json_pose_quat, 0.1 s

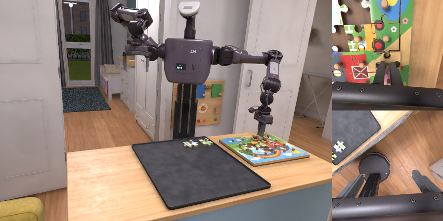R 367 -247 384, 0 0 -100, 0 -100 0, 110. L 261 459 53, 0 0 -100, -92 -38 0, 11. Base. Camera 1642 121 547, -95 -14 -28, -16 99 5
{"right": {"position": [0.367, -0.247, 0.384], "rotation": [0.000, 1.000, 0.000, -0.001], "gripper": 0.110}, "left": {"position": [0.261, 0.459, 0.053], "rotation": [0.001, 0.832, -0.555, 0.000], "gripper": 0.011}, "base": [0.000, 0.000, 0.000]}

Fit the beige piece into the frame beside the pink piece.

{"left": {"position": [0.260, 0.459, 0.051], "rotation": [0.001, 0.832, -0.554, 0.000], "gripper": 0.000}}
